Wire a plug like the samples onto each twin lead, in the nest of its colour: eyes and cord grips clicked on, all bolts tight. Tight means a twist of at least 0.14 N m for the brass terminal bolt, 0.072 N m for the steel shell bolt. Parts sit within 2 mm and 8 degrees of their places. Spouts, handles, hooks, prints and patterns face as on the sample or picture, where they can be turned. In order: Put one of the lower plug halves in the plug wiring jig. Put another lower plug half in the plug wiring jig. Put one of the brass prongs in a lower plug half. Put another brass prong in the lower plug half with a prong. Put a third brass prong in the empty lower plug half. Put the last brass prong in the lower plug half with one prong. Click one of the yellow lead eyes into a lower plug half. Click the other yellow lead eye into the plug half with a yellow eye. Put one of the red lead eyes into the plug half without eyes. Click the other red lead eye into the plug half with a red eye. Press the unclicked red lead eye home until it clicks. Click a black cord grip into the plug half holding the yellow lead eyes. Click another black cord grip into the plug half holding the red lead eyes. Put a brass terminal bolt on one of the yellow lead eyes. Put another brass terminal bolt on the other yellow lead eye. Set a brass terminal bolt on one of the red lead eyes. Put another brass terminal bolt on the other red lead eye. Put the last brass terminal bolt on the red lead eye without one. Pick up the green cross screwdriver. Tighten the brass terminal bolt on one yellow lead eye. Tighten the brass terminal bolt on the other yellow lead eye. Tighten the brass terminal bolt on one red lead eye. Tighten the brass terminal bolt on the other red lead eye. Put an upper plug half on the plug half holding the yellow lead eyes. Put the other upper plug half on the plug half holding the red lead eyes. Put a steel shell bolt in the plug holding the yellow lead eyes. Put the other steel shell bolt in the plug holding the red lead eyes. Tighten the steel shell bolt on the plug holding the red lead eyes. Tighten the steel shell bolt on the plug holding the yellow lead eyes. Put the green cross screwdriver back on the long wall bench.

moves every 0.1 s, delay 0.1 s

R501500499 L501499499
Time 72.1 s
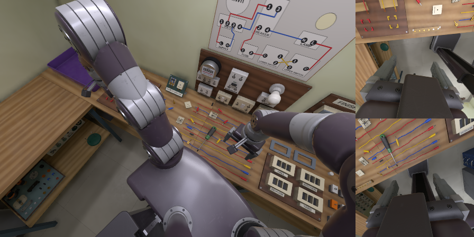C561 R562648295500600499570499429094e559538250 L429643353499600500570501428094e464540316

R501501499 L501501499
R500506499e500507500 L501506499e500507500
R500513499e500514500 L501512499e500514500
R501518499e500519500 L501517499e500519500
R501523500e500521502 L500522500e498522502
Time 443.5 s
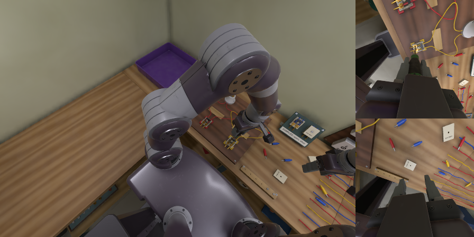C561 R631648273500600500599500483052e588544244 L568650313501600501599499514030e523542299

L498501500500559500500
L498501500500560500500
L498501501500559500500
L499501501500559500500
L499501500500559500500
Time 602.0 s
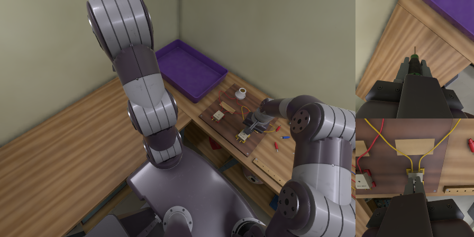C561 R591678326500600500581499441008e576569281 L446623384487595527592522467031e478536312

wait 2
R500501499
R500503499
R500504498
R500503499
R501502499
R501502499
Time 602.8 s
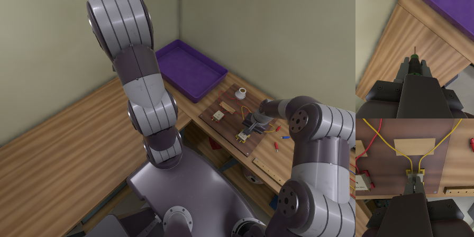C561 R591679326500600500581499441008e577570282 L446623384487595527592522467031e478536312

R500502499
R500502499
R500501499
R500500499
hold
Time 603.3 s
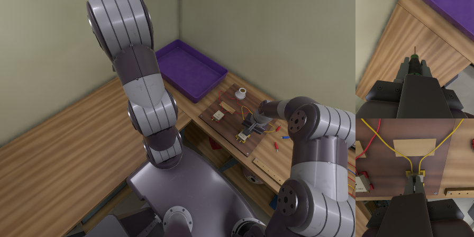C561 R592681326500600500581499441008e577571282 L446623384487595527592522467031e478536312

hold
R500500499
R500501499
R500501499
R500501498
hold
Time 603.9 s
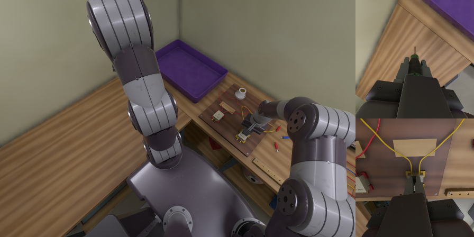C561 R592682326500600500581499441008e577571283 L446623384487595527592522467031e478536312

hold
R500500499
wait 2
R500500499500500500506
hold
R500499499
hold
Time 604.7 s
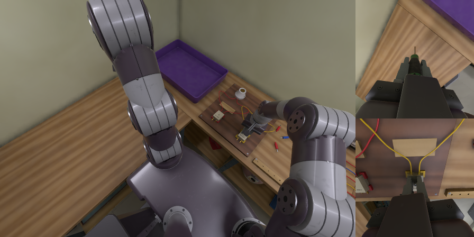C561 R592682326500600499581499441014e577572283 L446623384487595527592522467031e478536312

hold
hold
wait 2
R500497499
R500494498
R501489497
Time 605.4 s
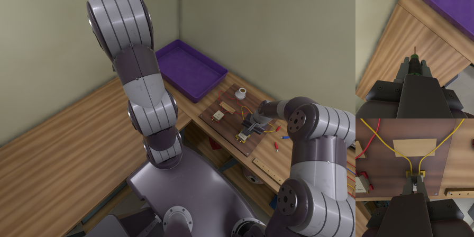C561 R592681326500600499581499441014e577571283 L446623383487595527592522467031e478536312

R503484493500502500503
R511484481500506500500
R520486467500510500500
R527491456500513500500
R530496450500515500500
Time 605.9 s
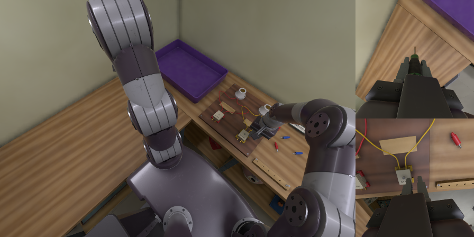C561 R598674316500600500574500432017e579564276 L446623383487595527592522467031e478536312

R531499448500516500500
R531500448499516500500
R531500449499516500500
R531500448499516500500
R530500449499515500500
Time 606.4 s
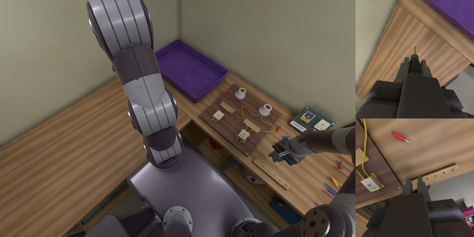C561 R615674289500600500550501414017e590557262 L446623384487595527592521467031e478536313

R529501451499515500500
R526503457499513499500
R522506464499511499500
R516510474499508499500
R510513483499505500500
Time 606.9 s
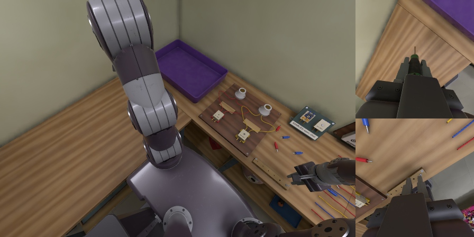C561 R628676267499600500528500404017e599557249 L446623384487595527592522467031e478536313

R505512491
R502509496500501499500
R500504499
hold
hold
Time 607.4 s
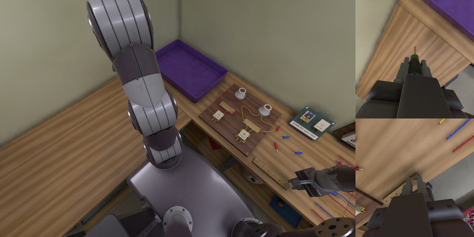C561 R630680263500600500525500403017e603561248 L446623384487595527592522467031e478536313

R500500499
hold
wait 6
R499503499
R499508499
R498511499
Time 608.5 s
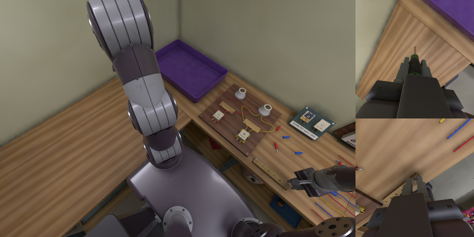C561 R630682263500600500525500403017e604561248 L446623384487595527592522467031e478536313

R498511499
R499508499
R500506499
hold
hold
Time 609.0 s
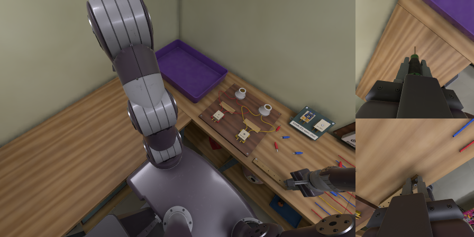C561 R629687263500600500525500403017e606565250 L446623384487595527592522467031e478536313

R500499499500500500490
hold
hold
hold
R499500499500500500497
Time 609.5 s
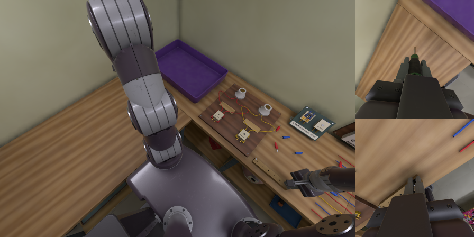C561 R629687263500600500525500403008e606565250 L446623384487595527592522467031e478536313

R499500499500500500504
hold
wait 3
R500493499
R500485499
R500474499
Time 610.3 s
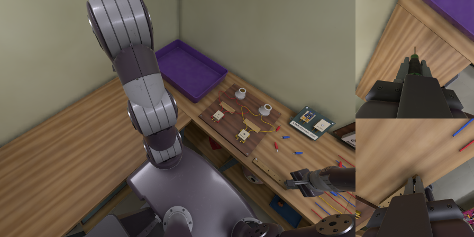C561 R629686263500600500525500403008e605564249 L446623384487595527592522467031e478536313

R500467499
R499467499
R500472499
R500481499
R501489499
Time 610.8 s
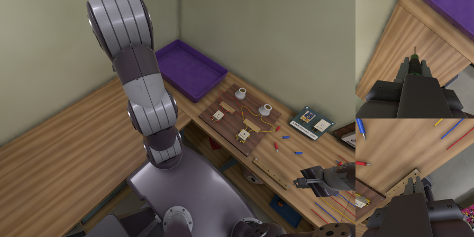C561 R629670263500600500525500403008e598553245 L446623384487595527592522467031e478536313

R500495499
hold
hold
B501500500
B509497500
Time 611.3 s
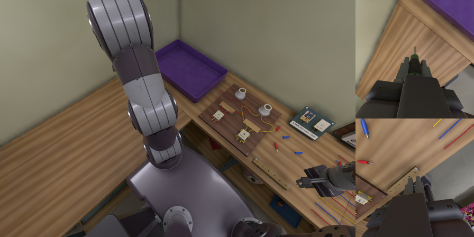C561 R629667263500600500525500403008e596552244 L446623384487595527592522467031e478536313

B523493500
B535489500
B538488500
B531490500
B516495500
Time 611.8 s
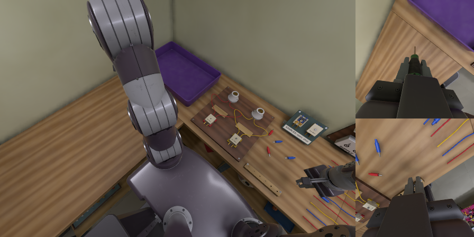C561 R629668263499600499525499403008e594552243 L446623384487595527592522467031e475536311

hold
R493495496
hold
hold
hold
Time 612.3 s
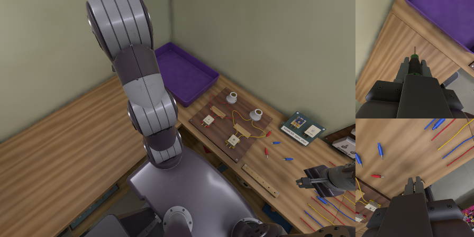C561 R630667264500600500525500403008e598551245 L446623384488595527592521467031e480536313

hold
hold
hold
R499498499
R500497499
